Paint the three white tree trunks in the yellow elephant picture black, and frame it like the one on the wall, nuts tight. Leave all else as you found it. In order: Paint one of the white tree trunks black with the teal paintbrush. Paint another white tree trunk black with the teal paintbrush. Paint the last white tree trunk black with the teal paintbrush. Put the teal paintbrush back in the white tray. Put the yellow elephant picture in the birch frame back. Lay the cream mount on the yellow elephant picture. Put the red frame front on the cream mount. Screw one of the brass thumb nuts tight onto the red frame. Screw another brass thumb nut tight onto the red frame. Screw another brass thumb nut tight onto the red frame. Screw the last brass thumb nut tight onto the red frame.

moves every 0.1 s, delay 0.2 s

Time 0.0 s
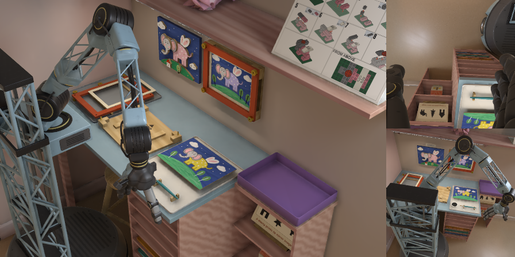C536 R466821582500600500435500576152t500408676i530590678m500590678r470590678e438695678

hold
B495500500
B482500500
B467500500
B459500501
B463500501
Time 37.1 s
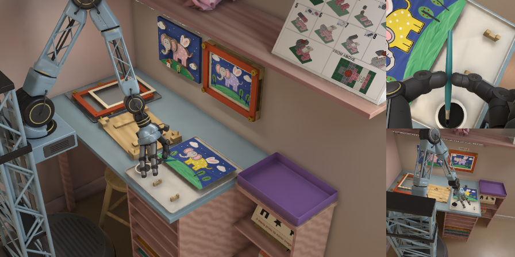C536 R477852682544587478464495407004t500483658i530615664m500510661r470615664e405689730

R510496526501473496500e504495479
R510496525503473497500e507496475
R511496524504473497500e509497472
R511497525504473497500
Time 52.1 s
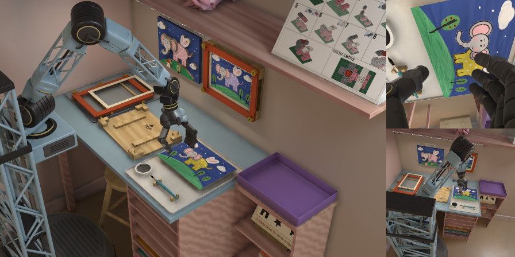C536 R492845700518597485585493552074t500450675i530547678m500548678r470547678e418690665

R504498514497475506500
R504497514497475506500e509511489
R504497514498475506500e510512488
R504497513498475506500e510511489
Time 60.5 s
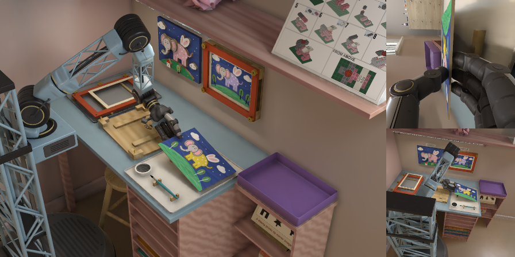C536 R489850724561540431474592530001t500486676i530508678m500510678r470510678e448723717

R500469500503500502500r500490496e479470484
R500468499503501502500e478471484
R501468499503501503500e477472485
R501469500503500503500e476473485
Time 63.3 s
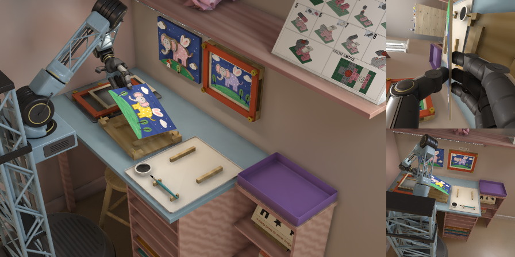C536 R427824782555536425468592521000t500487675i530507678m500509677r470510678e421716756

R493514506e480502520
R498516502500500500500e484500515
R500510500e491499508
hold
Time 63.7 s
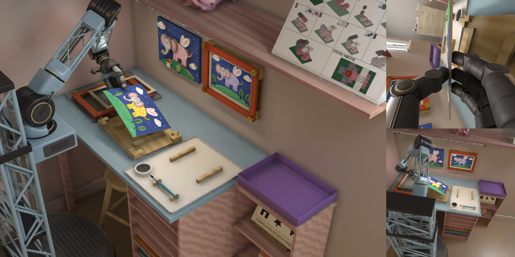C536 R421829787556534424469593519000t500487675i530507678m500509677r470510678e413720766

hold
hold
R501505499502500499500e496499502
R501510498503500497500e492499505
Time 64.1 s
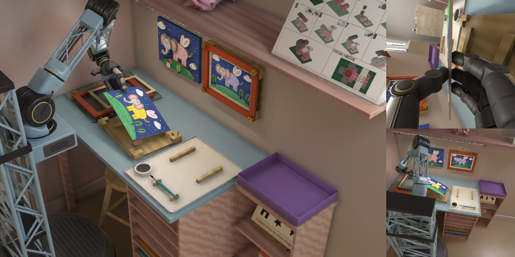C536 R421831787555535424469593519000t500487675i530507678m500509677r470510678e411719769

R501512498e491501508
R501512499501500499500e491502508
R500511500e492502508
R500510500501499500500e491501508
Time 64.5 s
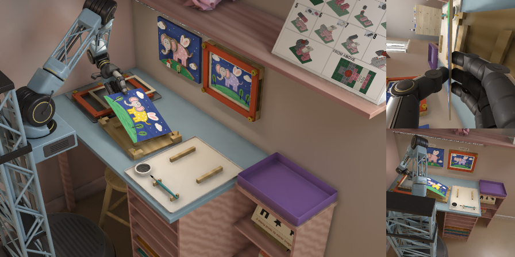C536 R422835786556535425471593522000t500487675i530507678m500509677r470510678e408720770

R500509500501498498500e489500508
R501508499502498496500e488500508
R500509499503500494500
R500510500504502494500
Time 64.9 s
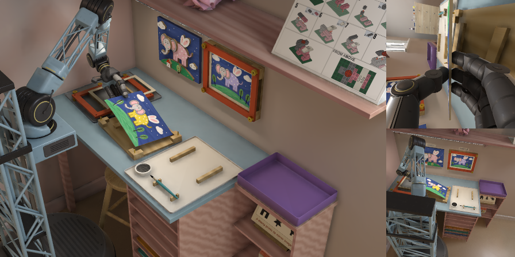C536 R422839786558535426473594523000t500487675i530507678m500509677r470510678e404720774

R499512501503502494500
R499512501501502495500
R498514502498501496500
R498516503496500496500
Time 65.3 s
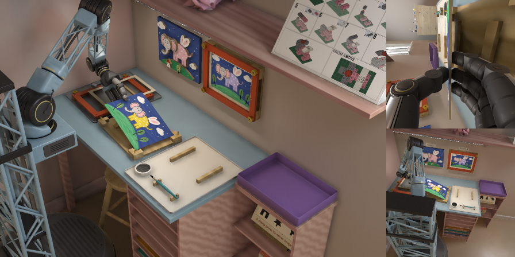C536 R422844786559533426482594527000t500487675i530507678m500509677r470510678e401723778

R498516503495500496500e489521520
R498514502496500497500e482516519
R498508501e486509512
hold
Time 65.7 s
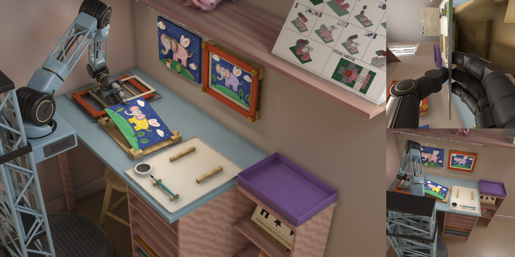C536 R421850787560525424488597522000t500487675i530507678m500509677r470510678e399731785

R501500500500500500500
hold
R500500500t500513494i500493497m500494498r500492497
R500500499502500504500t500504498i500498499m500498499r500497499
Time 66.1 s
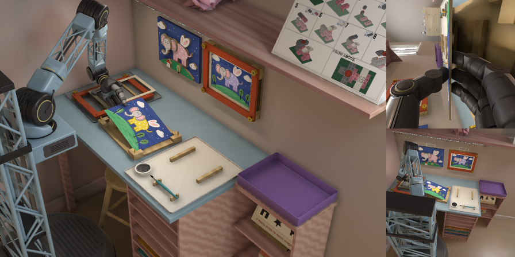C536 R421852787560524424488597521000t500487675i530507678m500509677r470510678e395734788

R501502498505500509500t500499500i500501500m500501500r500501500
R502502498508501510500
R502502497509501508500m500501500r500501500
R502503498509500507500t500499500i500500499m500501500r500501500
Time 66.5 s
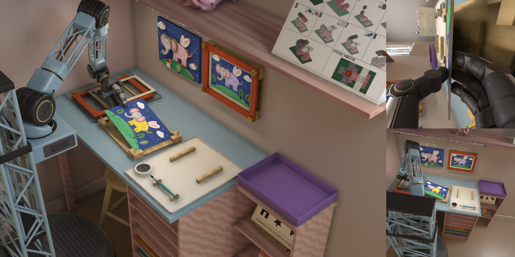C536 R421853787558532425481595526002t500485675i530509678m500510677r470511678e397731785

R502503497510500507500t500497500i500503500m500503500r500503500
R503503496510500507500t500492500i500509500m500507500r500507500
R502504496510500507500t500488500i500515500m500511500r500510500
R502504497509500507500t500488500i500514500m500513500r500512500
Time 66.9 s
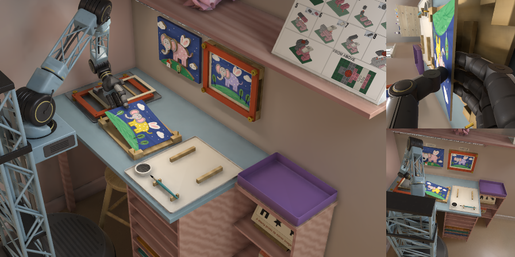C536 R421854786553548430471588538006t500483676i530511678m500512677r470513678e401723778

R503504496509500507500t500488500i500513500m500513500r500512500e512486479
R503504496510500507500t500489500i500511500m500512500r500512500e513486478
R503505495510501507500t500490500i500510500m500510500r500511500
R503505496510501507500t500494500
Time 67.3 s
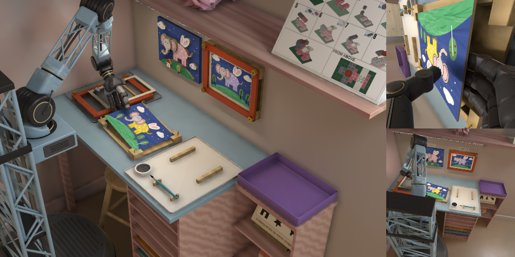C536 R422857785548562438462578549034t500470676i530528678m500527677r470527678e405717770

R503505496509500506500
R502503497506500504500
hold
hold
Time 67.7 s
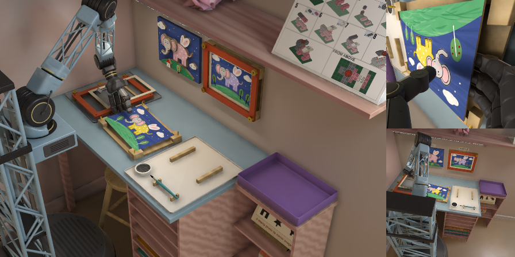C536 R423859783541574446455568559049t500463676i530535678m500535677r470535678e410711761

hold
R502501498505500504500
R503503497511500508500
R504502496514500510500
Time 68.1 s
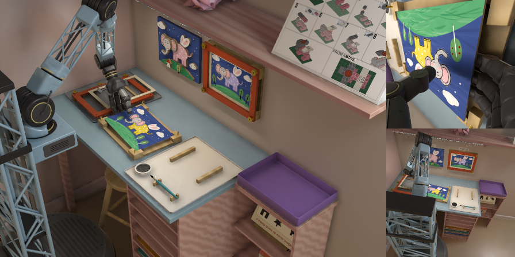C536 R423859783540575448454566560049t500462676i530536678m500535677r470536678e410710759

R502503496515500510500
R502504497515500510500
R502504497514500511500e515490462
R502505497514500511500
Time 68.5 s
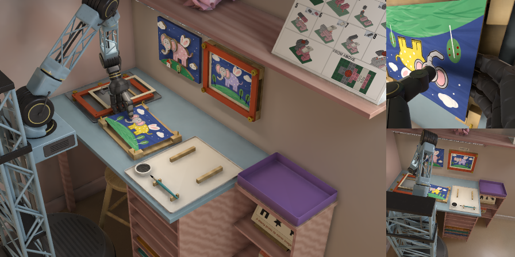C536 R424861782528589464446546571050t500462676i530536678m500535677r470536678e414703747

R503505497514500510500
R502502498509500506500
Rm500500501
hold
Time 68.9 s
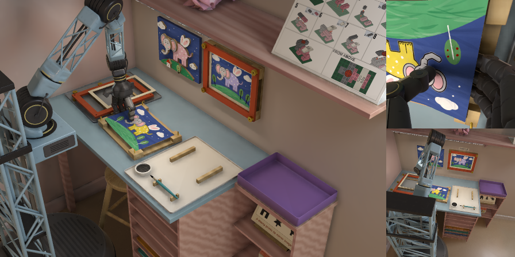C536 R424863782514597482441523577050t500463676i530536678m500535677r470536678e420700732

hold
hold
hold
R499501500501500501500t500496500i500503500m500504499r500503500
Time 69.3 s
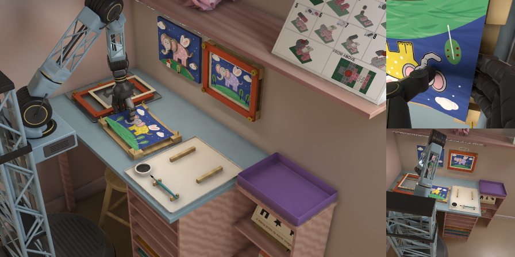C536 R424863782513598483441522577050t500462676i530536678m500536678r470536678e421699730

Rt500491500i500507500m500508499r500507500
R500500501502500501500t500487500i500510500m500514499r500510500
R499500502502500501500t500483500i500514500m500517500r500514500
R499500501502500502500t500488500i500515500m500516500r500514500
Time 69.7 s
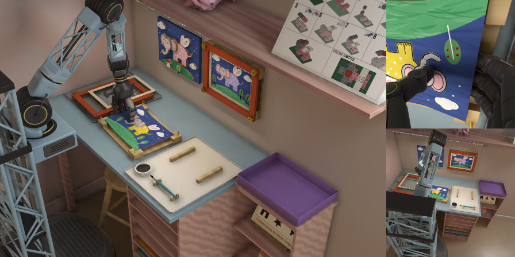C536 R424863782512598484440520578059t500458676i530539678m500540677r470539678e421699729

Rt500495500i500513500m500513500r500512500
R499501501501500501500t500501500i500509500m500509500r500509500
R499501502t500501500
R499501502501500500500t500501500i500503500m500502500
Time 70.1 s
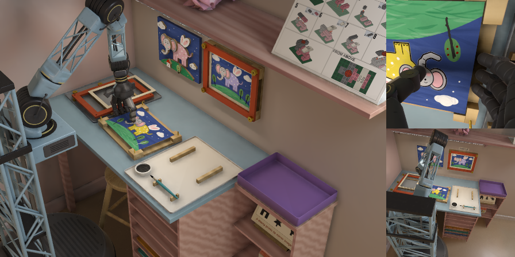C536 R424863782510599486440517578087t500445676i530554678m500556677r470553678e422699727

R499501502501500501500i500501501m500500501r500501501
Ri500499501m500498501r500500501
R500501500i500498500m500494500r500498500
Ri500497500m500493500r500498500
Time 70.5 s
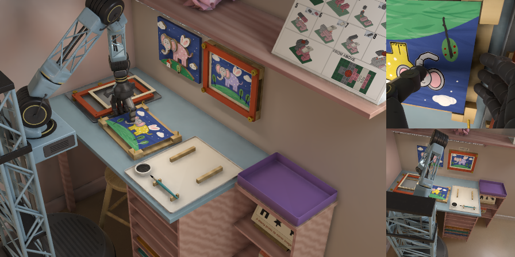C536 R423863783509599488440515579089t500446676i530556678m500558678r470556678e422699726

Ri500496500r500497500
R500499500t500497500i500501500m500502500r500501500
R500488500t500493500i500505500m500506500r500505500
R500475500t500490500i500509500m500510500r500508500
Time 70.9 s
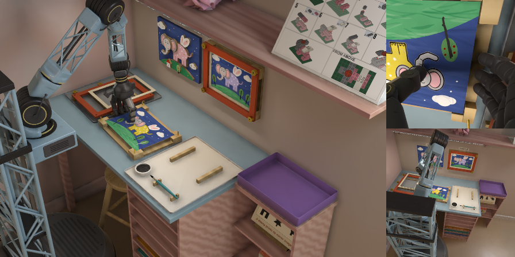C536 R423863783509599488440514579082t500446676i530553678m500552678r470555678e423699726

R500469501t500489500i500510500m500511500r500509500
R499472505
R497479517501500500500m500504500e495495495
R494486529502500501500
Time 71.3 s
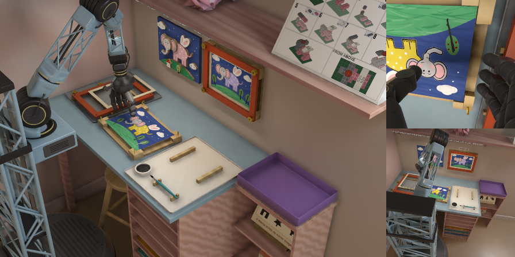C536 R423853783509599488440515579103t500436676i530563678m500563678r470563678e418694721

R491493540502500502500
R489498548502500502500
R488500551503499502500
R488499551503499502500
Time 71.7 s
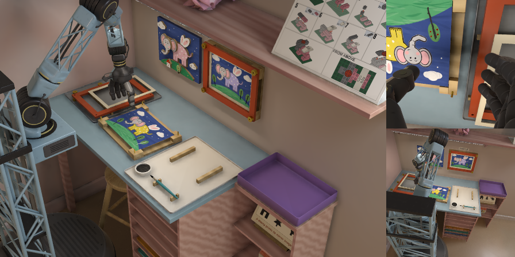C536 R420848797507599491440512579108t500434676i530565678m500565678r470565678e418694723

R489498551503500502500e508518525
R489499551504500502500e508519525
R489501550504499502500e505519526
R488503550504499502500e503520528
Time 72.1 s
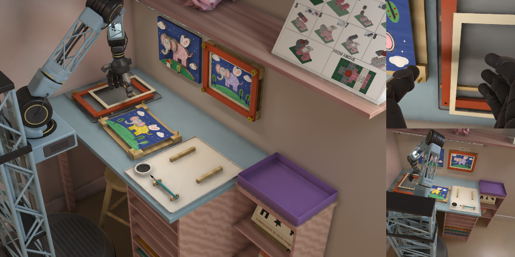C536 R414847819504600494439507579108t500433676i530565678m500565678r470565678e421701735

R489511548504500502500e504524530
R491517542504500501500e504525529
R494514525e502516518
R498505508e500505505
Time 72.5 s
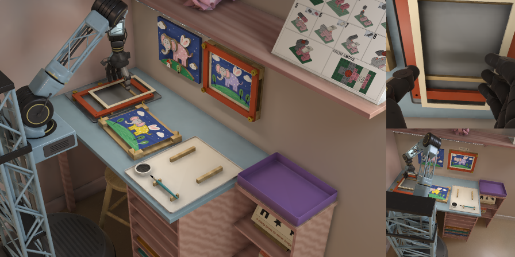C536 R409850840501600499438502579108t500433676i530565678m500565678r470565678e422711747

Re500499499
hold
hold
hold
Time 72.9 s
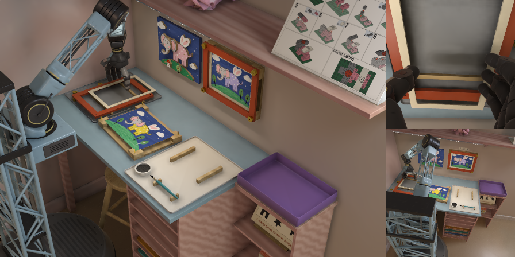C536 R408852845501600500438500579108t500433676i530565678m500565678r470565678e423715752

hold
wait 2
R501510499500499501500
R502520498
R503522499500500501500
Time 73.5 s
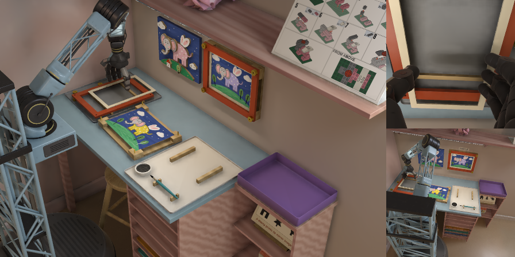C536 R408853845501600501438500579108t500433676i530565678m500565678r470565678e423715752

R501516500
R500513499
R500512499
R500507500
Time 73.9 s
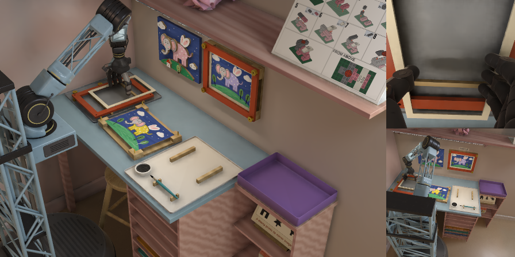C536 R409861844500600500438500578108t500433676i530565678m500565678r470565678e425720755

hold
hold
R499500500
hold
R499500501
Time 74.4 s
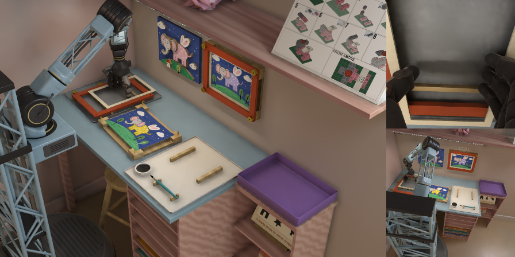C536 R409864844500600500438500578108t500433676i530565678m500565678r470565678e425721756

hold
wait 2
Rt500498500i500502500m500502500r500502500
Rt500494500i500505500m500505500r500505500
Rt500491500i500508500m500509500r500509500
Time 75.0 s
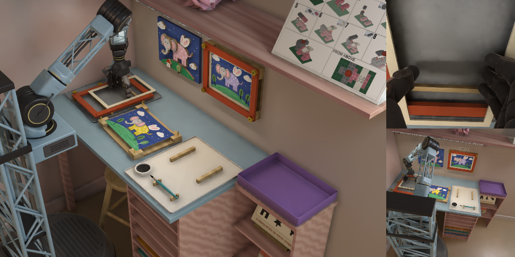C536 R408864844500600500438500578108t500433676i530565678m500565678r470565678e425721756

Rt500489500i500510500m500511500r500511500
Rt500491500i500508500
hold
Rt500495500m500503500
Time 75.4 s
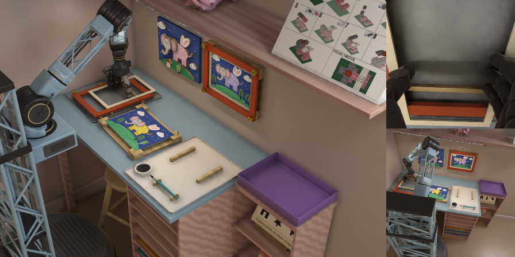C536 R408864844500600500438500578128t500424676i530575678m500575678r470575678e425721756

Rt500495499i500503499r500503499
Rt500494499i500504499m500504499
Rt500493498r500504499
Ri500505499m500505499
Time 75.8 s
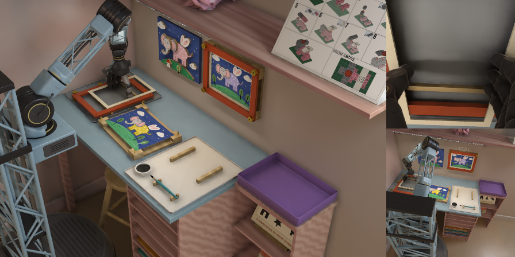C536 R408864844500600500438500578129t500423677i530576679m500576679r470576678e425721756

Rt500492498r500505500
Ri500506498m500506498r500505499
Rt500490497r500505499
Ri500506498m500506498r500506498
R500496500t500489497i500507498m500507498
R500487500t500488496
R501480496500502500500i500508498r500507498
R504479489500506500500t500487496m500508498
R508482478500512500500t500486496r500507498
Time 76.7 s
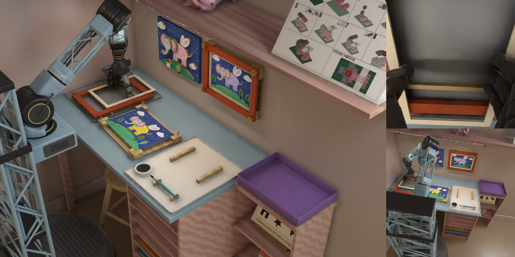C536 R408862844500600500438500578129t500424677i530576678m500576678r470576679e425720755

R513483466500519501500t500485496i500508498r500507498e497475471
R515485458500523501500t500484496i500509498m500508498r500508498e495473467
R516488455500524500500t500483495e492473468
R516491455499524500500m500509498
